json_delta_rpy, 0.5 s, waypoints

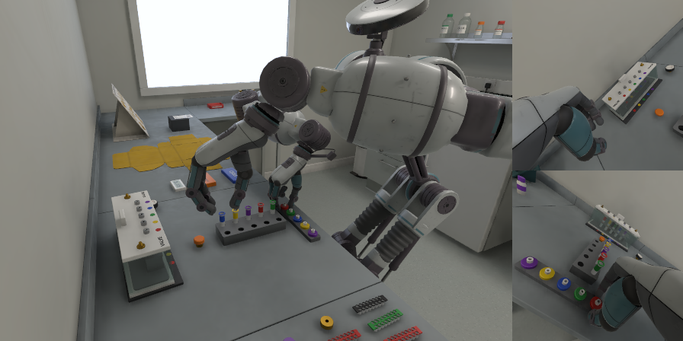R 465 146 26, 0 0 -100, 96 27 0, 15, tips 21 33 153, 23 83 155, 9 54 92. L 684 489 246, 0 0 -100, -100 0 0, 26, tips 22 -35 153, 34 -81 155, 9 -81 155. Base. Camera 704 1020 544, -15 -90 -40, -99 16 1

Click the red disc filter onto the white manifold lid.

{"right": {"position": {"x": 11.5, "y": 8.3, "z": 50.0}, "rotation": {"roll": 0.1, "pitch": -0.1, "yaw": 0.6}, "grip": 0.00, "thumb": {"thumb_x": 0.6, "thumb_y": 9.5, "thumb_z": -1.3}, "index": {"index_x": 1.5, "index_y": -7.8, "index_z": -1.2}, "middle": {"middle_x": 0.0, "middle_y": 0.1, "middle_z": -6.9}}, "left": {"position": {"x": 0.7, "y": -0.2, "z": 0.2}, "thumb": {"thumb_x": 0.1, "thumb_y": 0.0, "thumb_z": 0.0}, "middle": {"middle_x": 0.0, "middle_y": 0.1, "middle_z": 0.0}}, "base": {"forward": -0.5, "left": 0.1, "turn_left": 0.0}}
